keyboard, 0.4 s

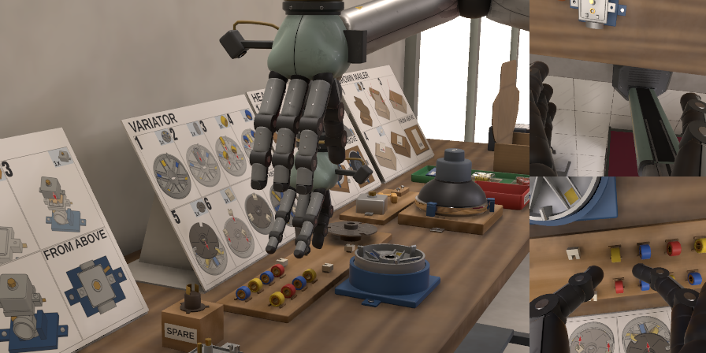R 75 370 1259, -2 100 -5, -46 -6 -89, 29, tips 0 -24 145, 23 98 133, 0 23 147, -23 98 133. L 47 158 820, 0 100 0, 42 0 91, 126, tips 0 76 145, 23 -74 147, 0 -74 147, -23 -74 147. Base. Camera 1309, 0 21 98, 100 0 0

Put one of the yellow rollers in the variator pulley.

R> a2 f3 w1
